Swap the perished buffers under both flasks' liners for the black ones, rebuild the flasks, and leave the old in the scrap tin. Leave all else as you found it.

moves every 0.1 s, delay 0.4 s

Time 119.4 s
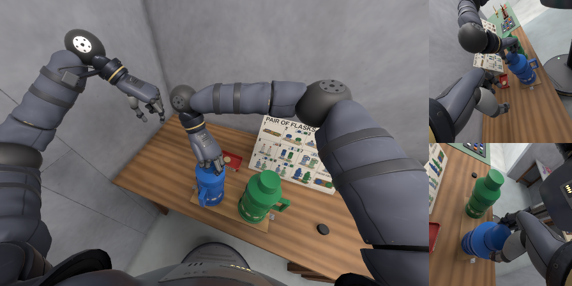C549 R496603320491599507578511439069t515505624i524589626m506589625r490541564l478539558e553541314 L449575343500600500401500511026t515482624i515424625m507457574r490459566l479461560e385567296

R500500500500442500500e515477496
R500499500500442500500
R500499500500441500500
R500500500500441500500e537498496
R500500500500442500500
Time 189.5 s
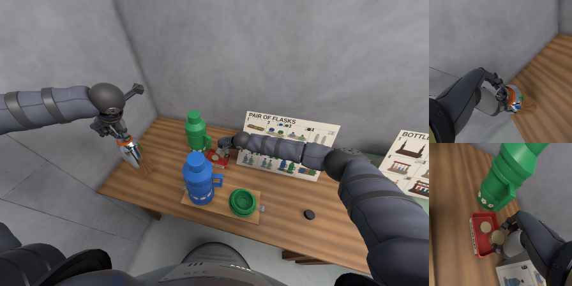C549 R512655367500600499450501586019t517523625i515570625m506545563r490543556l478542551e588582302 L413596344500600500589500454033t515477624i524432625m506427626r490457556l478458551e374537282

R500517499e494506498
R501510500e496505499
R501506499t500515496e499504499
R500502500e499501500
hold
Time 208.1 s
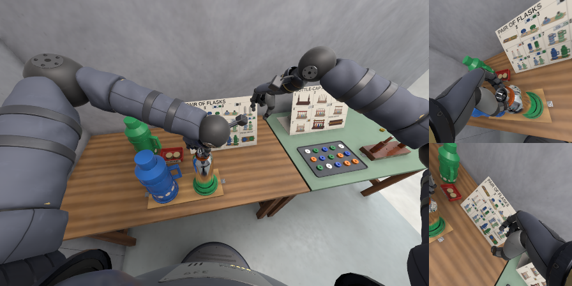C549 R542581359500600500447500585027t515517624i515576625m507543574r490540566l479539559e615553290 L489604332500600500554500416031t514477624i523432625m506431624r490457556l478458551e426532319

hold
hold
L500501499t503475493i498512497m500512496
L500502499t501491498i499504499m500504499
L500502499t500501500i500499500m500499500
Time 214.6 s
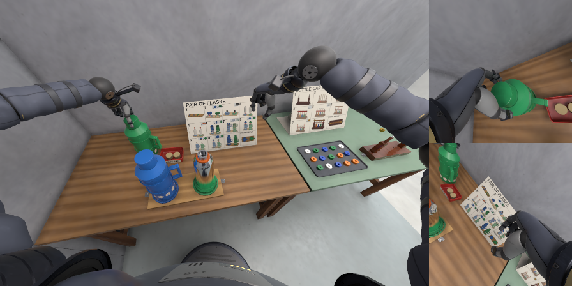C549 R542581359500600500447500585027t515517624i515576625m507543574r490540566l479539559e615553290 L400612384504599491543490410079t515500625i524407625m506407625r490460566l479460559e381540293

Lt500497500i500504500m500505500
Lt500489500i500512500m500512500
Lt500489500i500512500m500512500
Lt500490500i500511500m500512500
Lt500501500i500498500m500508500
L500500499500499500500t501486499i499506499m500506499r500500499l500500499
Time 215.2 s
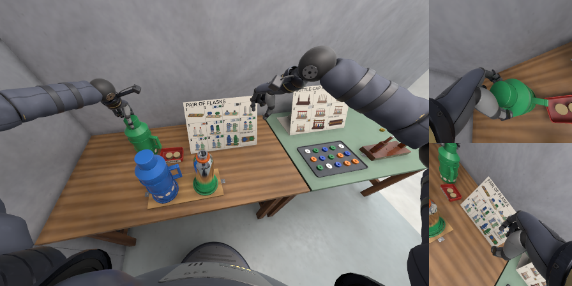C549 R542581359500600500447500585027t515517624i515576625m507543574r490540566l479539559e615553290 L400612385504599491543490410069t515496625i524412626m506412625r490460566l479460559e381540293

Lt502468495i499514498m500511497r500500497l500500497
Lt503456489i498521497m499518495
L501497500m499519494r500500497l501500497
L501494500t504457487i498525495m499523493r500500497
L504487498500501500500r500500497l500500498
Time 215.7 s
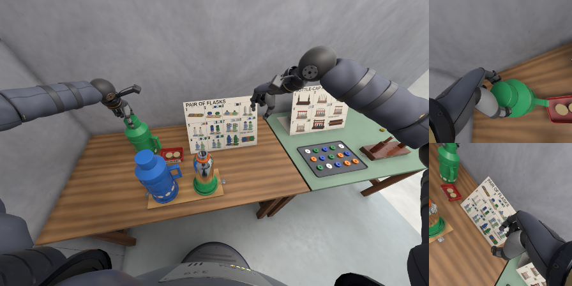C549 R542581359500600500447500585027t515517624i515576625m507543574r490540566l479539559e615553290 L400612385504600491544490411057t515491625i524418625m506419625r490460566l479460559e381540293

L506480496r500500497l500500498
L510474494500500499500e499488496
L514468492500499499500r500499497l500499498
L518462490
L520458488500499500500
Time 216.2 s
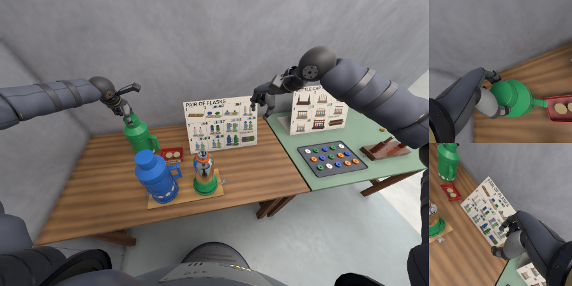C549 R542581359500600500447500585027t515517624i515576625m507543574r490540566l479539559e615553290 L401610384504599491543490410055t515488624i524418625m506419625r490460561l479460555e381539292

L524455485r500499499l500499499
L528453483500499499500e503480495
L531453482500498499500e506477497
L532453481t503457488m500523493r499499499l500499499e508478499
L532454481499499500500e509480500
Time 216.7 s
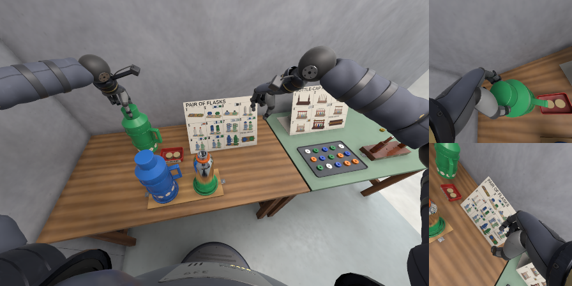C549 R542581359500600500447500585027t515517624i515576625m507543574r490540566l479539559e615553290 L409591379505599491545490411055t515488624i524418625m506419625r490459557l479459552e380533289

L533456480499499500500e511478500
L535457480500498499500e513477501
L536459479e515477502
L538462477500499500500e517477502
L539465476499499500500e520476502
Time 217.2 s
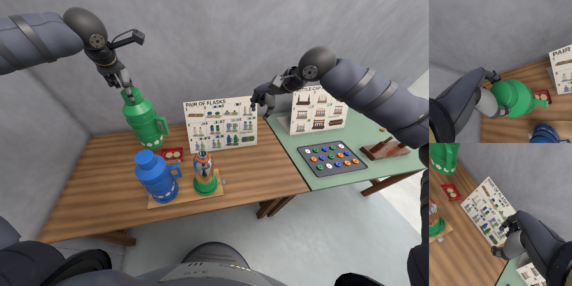C549 R542581359500600500447500585027t515517624i515576625m507543574r490540566l479539559e615553290 L426567369506599491547490412055t514488624i524418625m506419625r490458556l478458551e383522288

L541469476499498499500e522477503
L543473475e523478503
L544479473500499500500e524479504
L545485473500499500500e526480504
L546490473500498499500e528481504
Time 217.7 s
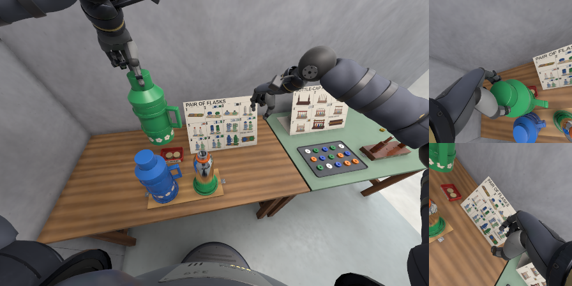C549 R542581359500600500447500585027t515517624i515576625m507543574r490540566l479539559e615553290 L448545356507599492550490414055t514488624i524418625m506419625r490458556l478458551e394507289

L545495473e529483504
L541498475500499500500e527486504
L535501479500499500500e525489503
L528503483e521491502
L522503486
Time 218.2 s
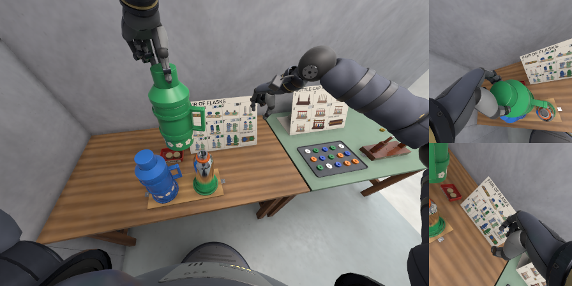C549 R542581359500600500447500585027t515517624i515576625m507543574r490540566l479539559e615553290 L470538342508599493552490415055t514488624i524418625m506419625r490458556l478458551e405498290

L516502490500499499500
L511501493
L505499496
hold
hold
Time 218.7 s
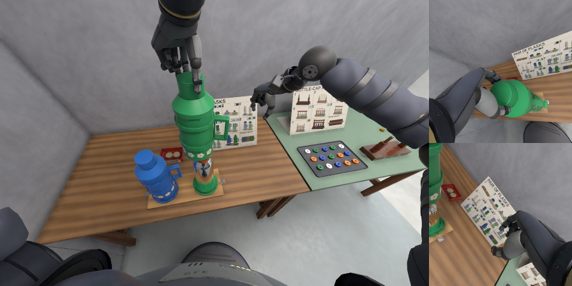C549 R542581359500600500447500585027t515517624i515576625m507543574r490540566l479539559e615553290 L487540333507599493553490416055t514488624i524418625m506419625r490458556l478458551e418492292

hold
L500499500
Lt505457488r500499500
hold
hold
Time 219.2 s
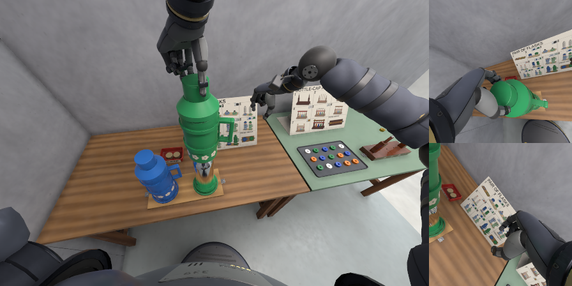C549 R542581359500600500447500585027t515517624i515576625m507543574r490540566l479539559e615553290 L489540331508599493554490416055t514488624i524418625m506419625r490458556l478458551e420491292

hold
hold
hold
hold
hold
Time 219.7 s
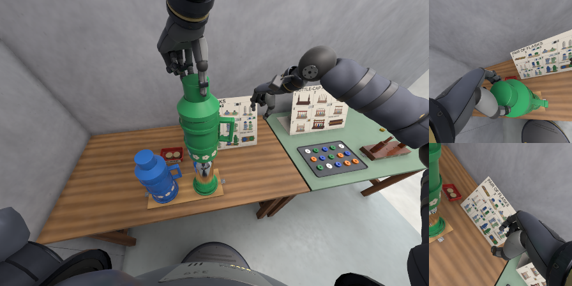C549 R542581359500600500447500585027t515517624i515576625m507543574r490540566l479539559e615553290 L489540331508599493554490416055t515488624i524418625m506419625r490457556l478458551e420492292

hold
L500500499
L500503499
L500507499
L500511499
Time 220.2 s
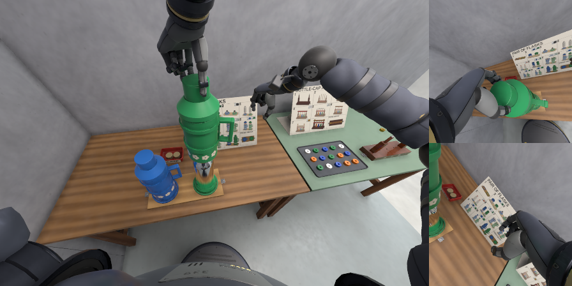C549 R542581359500600500447500585027t515517624i515576625m507543574r490540566l479539559e615553290 L489540331508599493554490416055t515488624i524418625m506419625r490457556l478458551e420492292

L500516499
L500520499
L500525499
L500530500e500506507
L500537500e502508509
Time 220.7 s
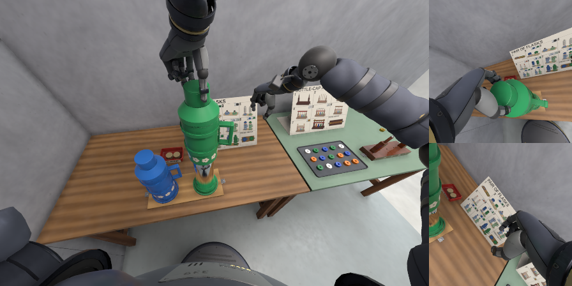C549 R542581359500600500447500585027t515517624i515576625m507543574r490540566l479539559e615553290 L489545331508599493554490416055t515488624i524418625m506419625r490457556l478458551e420493293

L500544499e503512513
L500548499e505515515
L500549500
L500547499
L500543499
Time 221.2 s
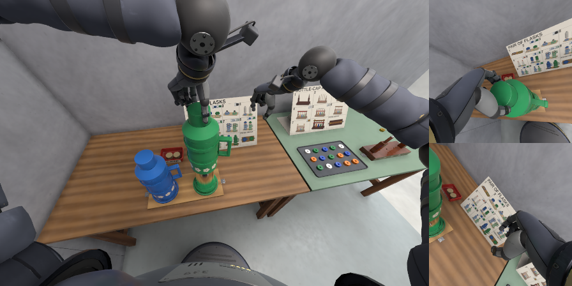C549 R542581359500600500447500585027t515517624i515576625m507543574r490540566l479539559e615553290 L489565331508599493554490416055t515488624i524418625m506419625r490457556l478458551e421498299

L500535499501500500500
L499527499e507510509
L499518499e505506505
L500512499e503505504
L500507500e502504503
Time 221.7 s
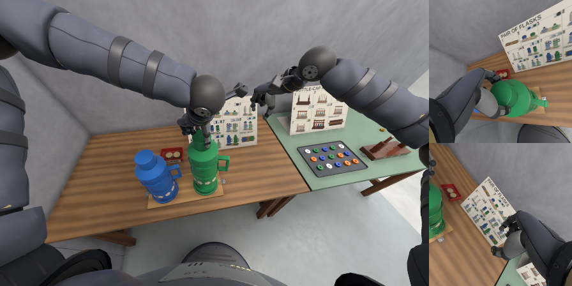C549 R542581359500600500447500585027t515517624i515576625m507543574r490540566l479539559e615553290 L489588331508599493553490416055t515488624i524418625m506419625r490457556l478458551e424506307

L500504500e501501501
Le500501500
L500499499
hold
hold
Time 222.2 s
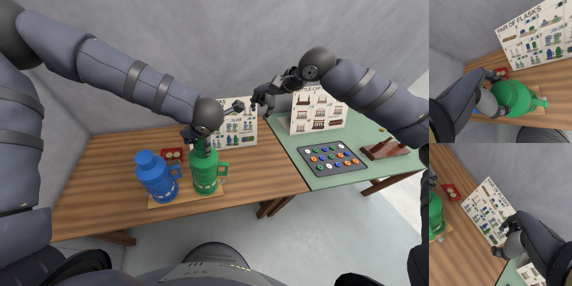C549 R542581359500600500447500585027t515517624i515576625m507543574r490540566l479539559e615553290 L489597331508599493554490416055t515488624i524418625m506419625r490457556l478458551e427511310

L499498500
L498498501
hold
L499499500
hold
hold
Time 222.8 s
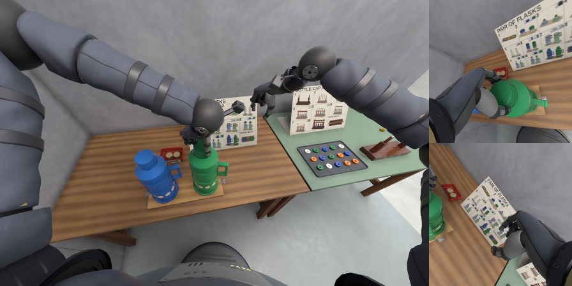C549 R542581359500600500447500585027t515517624i515576625m507543574r490540566l479539559e615553290 L489597331508599493554490416055t515488624i524418625m506419625r490457556l478458551e427511310

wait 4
L500500499
L500501499
L500502500
L500502500
L500502500500499500500
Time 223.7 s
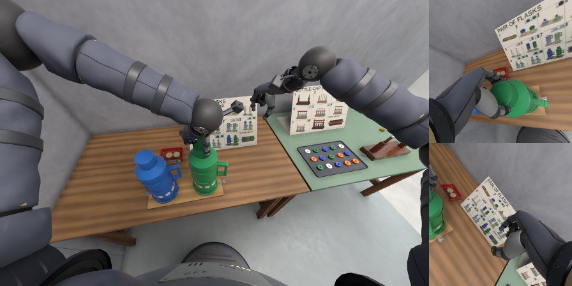C549 R542581359500600500447500585027t515517624i515576625m507543574r490540566l479539559e615553290 L488598331508599493554490416055t515488624i524418625m506419625r490457556l478458551e426511310

L500501500500492500500
L500500500500483500500
L501500500500476500500
L501501500499472500500e519502504
L501502500498474501500
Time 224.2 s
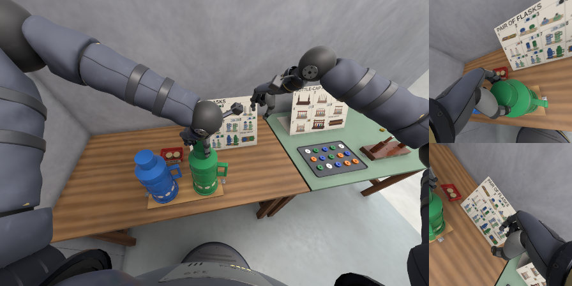C549 R542581359500600500447500585027t515517624i515576625m507543574r490540566l479539559e615553290 L488599331508599493554490416055t515488624i524418625m506419625r490457556l478458551e427512311

L500502500498479501500
L499501499499484500500
L500501499499489500500
L500501500499494500500
hold
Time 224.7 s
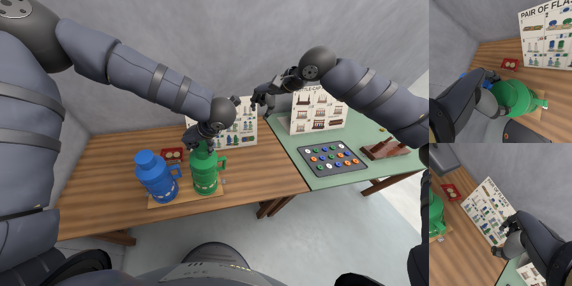C549 R542581359500600500447500585027t515517624i515576625m507543574r490540566l479539559e615553290 L489600332509599496584490446055t515489624i524418625m506419625r490457556l478458551e435513313

hold
hold
L500502500500513499500t507460489i497523496m500522493
L501503500500529499500t507468493i497518497m500518495r500500499
L501504501499543500500t504474495i497515498m500514496e481497496
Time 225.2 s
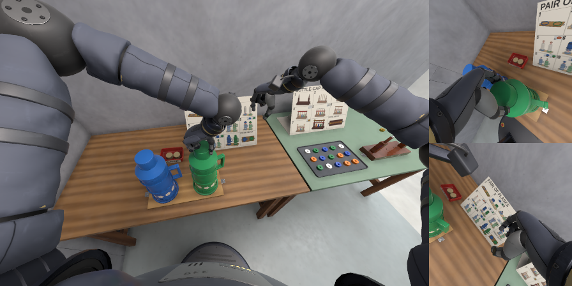C549 R542581359500600500447500585027t515517624i515576625m507543574r490540566l479539559e615553290 L488601332509600496592490462055t513488624i525419625m506419625r490457556l478458551e437515314

L501505501499554500500t502477497i498514499m500512497e472497493
L502505500499559500500t500477497i499513499e462502492
L502505499499560499500t500474497i499514499e457504489
L501505499499560499500t500473496m501512497e455508487
L501505498500559500500t501472496e457512487
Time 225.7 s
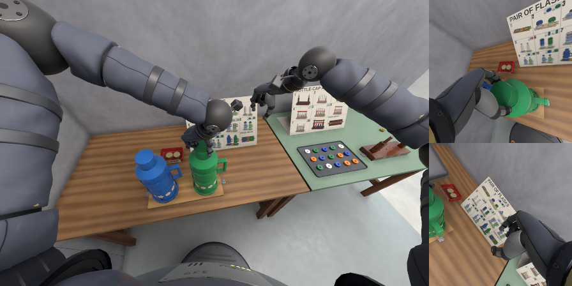C549 R542581360500600500447500585027t515517624i515576625m507543574r490540566l479539559e615553290 L488601332506599492564490424056t517490624i523419625m506420625r490457556l478458551e432514314

L501504498500552500500e466511488
L501504497499546500500e478503489
L501505498499542500500e486500492
L500505498500538500500e490504496
L500504498500535499500e486519501
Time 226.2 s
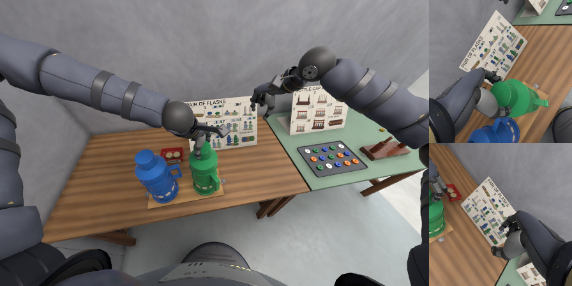C549 R542581360500600500447500585027t515517624i515576625m507543574r490540566l479539559e615553290 L489601332496599491462490408056t515490624i523419625m507420624r490457556l478458551e411515307

L499504499499534500500e482538506
L499505499499537500500e482552509
L499505499499540500500e490555511
L499504498500542500500e502543512
L499504498500547501500e512530514
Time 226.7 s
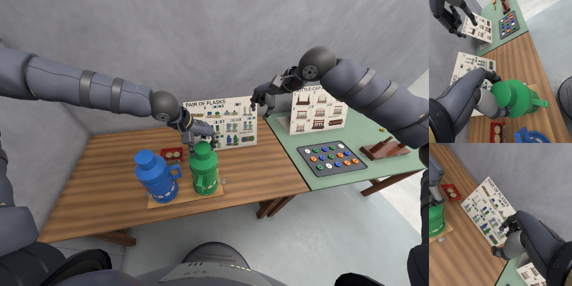C549 R542581360500600500447500585027t515517624i515576625m507543574r490540566l479539559e615553290 L489601332491600496411490455056t514490624i523419625m507420624r490457556l478458551e401519304

L499505498500552501500e522520517
L498505499499556500500e529516519
L498504499499558500500e536511520
L498504500500559501500e540507519
L498504500500560501500e539506516
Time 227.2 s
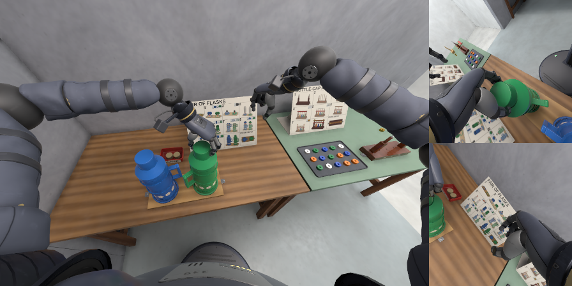C549 R542581360500600500447500585027t515517624i515576625m507543574r490540566l479539559e615553290 L489601332491599505409489541056t514490624i523419625m507420624r490457556l478458551e401543311

L498504500500560501500e540504514
L498504501500560501500e536498510
L498504501500554501500e532490507
L499504502500543500500e523482503
L499504501500528500500e515485501
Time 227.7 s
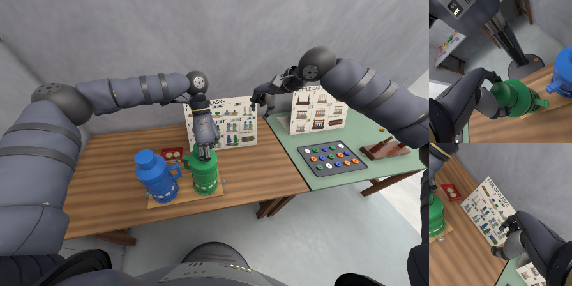C549 R542581360500600500447500585027t515517624i515576625m507543574r490540566l479539559e615553290 L489602332499599510484490598056t515490624i523419625m507420624r490457556l478458551e417546319

L500504501500513500500e509494501
hold
hold
Lt502474496i499513498m499512498
Lt501487499i500506499m500506499
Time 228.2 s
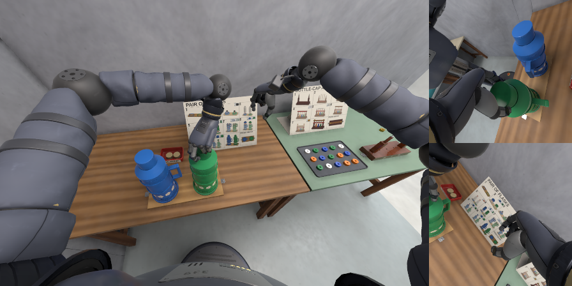C549 R542581360500600500447500585027t515517624i515576625m507543574r490540566l479539559e615553291 L489602332506599508557490582056t515490624i523419625m507420624r490457556l478458551e431539322

Lt500501500i500499500m501500500
L500503501t500502500i500499500m501499500
L500502501500498500500t500503500i499498500m500498500
L500500501501487500500t500503500i499497500m500497500
L500498501501473500500t500504500i500494500m500494500r500501502l500502502
L500497500500457500500t500502500m499494500r500501503l500501503e480501496
L500498500500446500500i501498500r500502507l500501504e472498493
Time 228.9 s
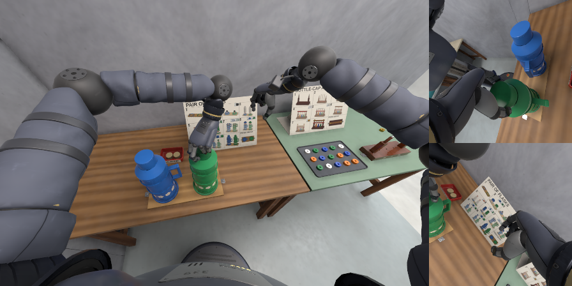C549 R542581360500600500447500585027t515517624i515576625m507543574r490540566l479539559e615553290 L489602332506599508557490581060t515492624i524417625m507418625r490457556l478458551e431540322

L500499500500442500500m499499501r500500505l501503504
L500499500500442499500r500500503l501502505e462497487
L501499499500441499500t500499500r500500502
L501499500500441499500r500500502l500499503e462490481
L500500500500442499500r500500502
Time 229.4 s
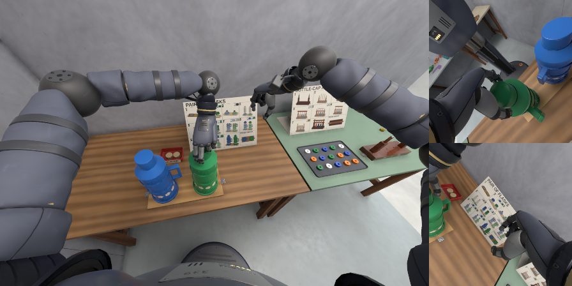C549 R542581359500600500447500585027t515517624i515576625m507543574r490540566l479539559e615553290 L489601332500599511501489599070t515496624i523411625m506411625r490459559l478459554e423540320

L500500500500444500500r500500502e473480480
L500500500501451500500l501500500
L501499500501457499500r500501501e494467485
L501499500500460499500
L500499500500464500500e510461489
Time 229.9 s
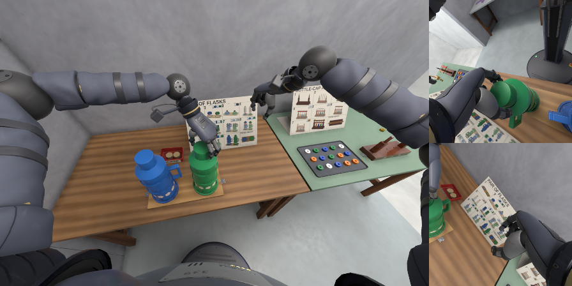C549 R542581359500600500447500585027t515517624i515576625m507543574r490540566l479539559e615553290 L489601332490599505412489546069t515495624i524411625m506411626r490459564l478461559e404536311

L500500499500467500500
L500500499500468500500e512477495
L500500500500467500500e502500501
L499500501500463500500e496519508
L499500501500459500500e500524513
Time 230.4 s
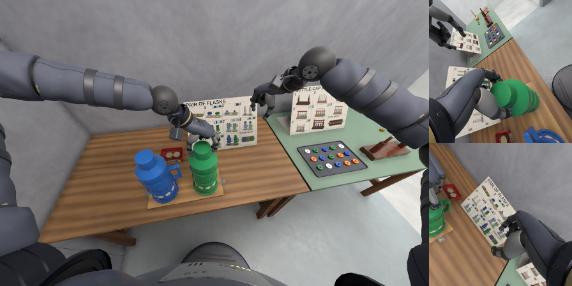C549 R542581359500600500447500585027t515517624i515576625m507543574r490540566l479539559e615553290 L489601332490599496406489467069t515495624i524411625m506411626r490460566l479461559e401519303

L499500501500454500500
L500500501500448500500
L501500500501443501500
L501500500500441501500e548492516
L500500499500441501500
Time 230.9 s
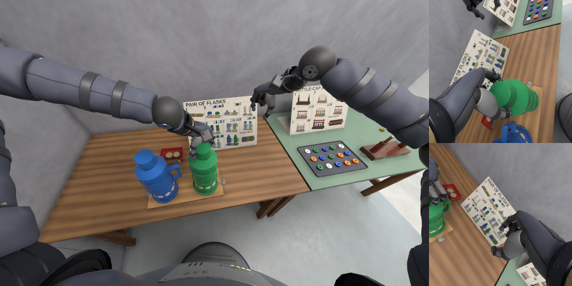C549 R542581359500600500447500585027t515517624i515576625m507543574r490540566l479539559e615553290 L489601332494599491446489416069t515495624i524412625m506411626r490460566l479461559e404519305

L499500499500440501500e543498511
L499501499499445501500
L499500499499455501500
L500500498499469500500
L500500499500485500500
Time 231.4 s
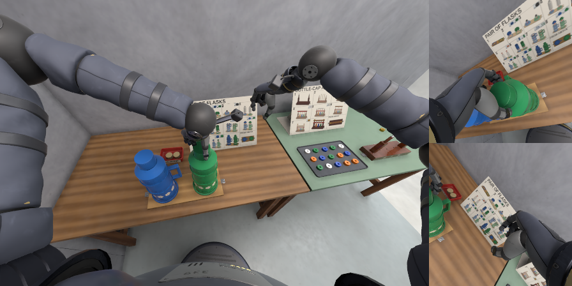C549 R542581360500600500447500585027t515517624i515576625m507543574r490540566l479539559e615553290 L488601332506599491545490411069t515495624i524411625m506411626r490460566l479461559e423518313

hold
hold
L500500499
hold
Lt500496500i500504500m500503500
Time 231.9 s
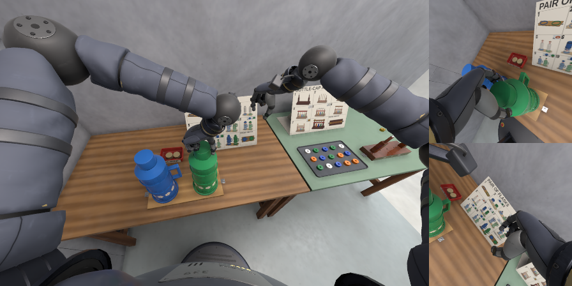C549 R542581359500600500447500585027t515517624i515576625m507543574r490540566l479539559e615553290 L489601332510599497592490462069t515495624i524411625m506411626r490460566l479461559e435520316

Lt500488500i500512500m500512500
Lt500497500i500502500m500501499
Lt500491500i499504500m500503499r500500499l500500499
L500500500500501500500t501481498i499508499m500507498r500500497l500500497
L500501500500512500500t501475496i499512499m500511498e497496498
L500502500500526500500r500500497l501500497
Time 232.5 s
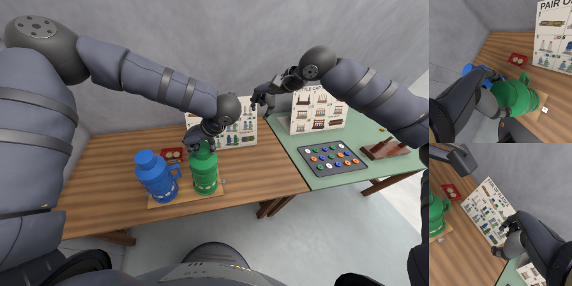C549 R542581359500600500447500585027t515517624i515576625m507543574r490540566l479539559e615553290 L489601332510599496592490462060t515490624i524416625m506416626r490460566l479461559e435520316

L499503501500541500500t501475496i499515499m500513498r500500497
L500504501499553500500l501499498e470497493
L500505501499558500500r500500497l500500498e463499491
L500504500500559500500i499514499l500500498e457504489
L500504499500559500500r500499497l500500498e454508486
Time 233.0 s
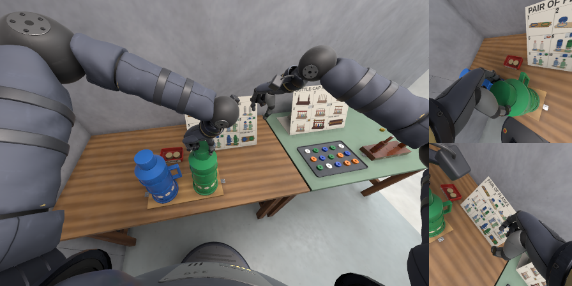C549 R542581360500600500447500585027t515517624i515576625m507543574r490540566l479539559e615553290 L489601332509599495583490446056t516487624i524417625m506416625r490460563l479460556e433518316

L501505500499559500500e455512485
L500504500499553499500e465506484
L500504499499547499500r500499499l500499499e476502487
L500504499499543500500e483503491
L500504500499539500500e488507495
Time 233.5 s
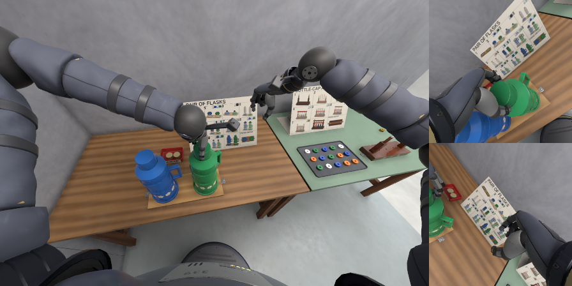C549 R542581360500600500447500585027t515517624i515576625m507543574r490540566l479539559e615553290 L489602332499600490495490401056t515488624i524418625m506417625r490460559l479460553e413519310

L500504500500537499500r499499499l500499499e489516499
L500504499500536499500e487532504
L500504499499538500500e489547509
L500504500499540501500e493557511
L500504499499543500500e504556513
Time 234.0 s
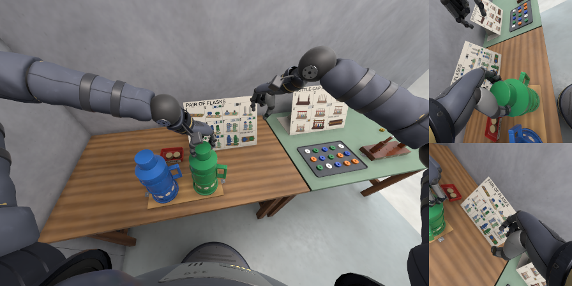C549 R542581360500600500447500585027t515517624i515576625m507543574r490540566l479539559e615553290 L489602332491599494420489441056t515488624i524418625m506417625r490459557l478459552e401521304

L499505499499550500500e515543515
L499505499499556501500
L500504499499559501500
L500504499499560501500e539509520
L499504499499560501500e541500517
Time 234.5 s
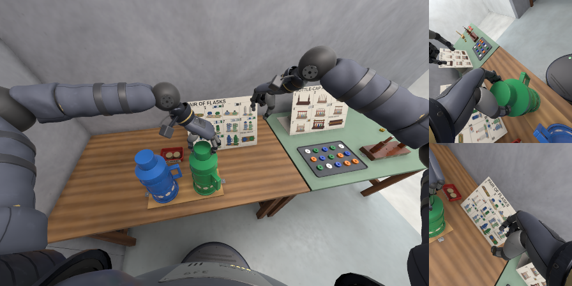C549 R542581360500600500447500585027t515517624i515576625m507543574r490540566l479539559e615553290 L489602332490599502401490509056t516489624i524418625m506418625r490458556l478458551e397543308

L499504499499559501500e540495515
L499504500500559501500e540495513
L500504500500558501500e536485509
L500504500500550501500e529475505
L499504500500538501500e521476502
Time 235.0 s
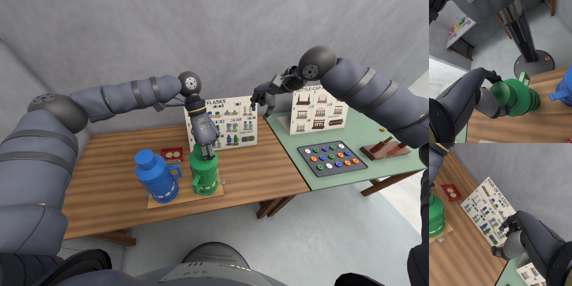C549 R542581359500600500447500585027t515517624i515576625m507543574r490540566l479539559e615553290 L489602332497599510461489592056t516488624i524418625m506418625r490458556l478458551e414551318

L499504500500521501500t499474495m500511498r500499500e513487501
Le505495500
hold
hold
L501503500t501480497i499509499m500508499
